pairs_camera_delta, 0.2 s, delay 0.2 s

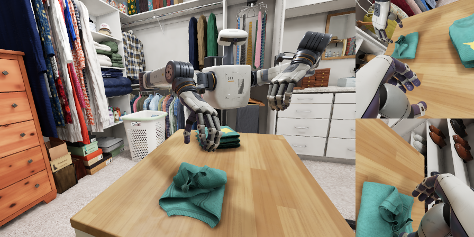R 57 65 430, -16 99 0, 71 11 -70, 67, tips 15 6 124, 21 87 125, 4 87 125, -12 88 121, -28 90 109. L 352 -44 548, 6 97 22, 95 -12 30, 28, tips 15 -26 124, 21 -69 126, 4 -69 125, -12 -68 121, -28 -71 109. Base. Camera 282, -5 -97 -22

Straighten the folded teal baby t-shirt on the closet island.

R: position x=+5 y=+2 z=+13 rotation rx=-3.4 ry=-11.7 rz=-0.3 grip=+1 thumb thumb_x=+0 thumb_y=+0 thumb_z=+0 index index_x=+0 index_y=+0 index_z=+0 middle middle_x=+0 middle_y=+0 middle_z=+0 ring ring_x=+0 ring_y=+0 ring_z=+0 little little_x=+1 little_y=+0 little_z=+0 | L: position x=+0 y=+0 z=+0 thumb thumb_x=+0 thumb_y=+0 thumb_z=+0 index index_x=+0 index_y=-1 index_z=+0 ring ring_x=+0 ring_y=+0 ring_z=+0 little little_x=+0 little_y=+0 little_z=+0 | base forward=+0 left=+0 turn_left=+0.0
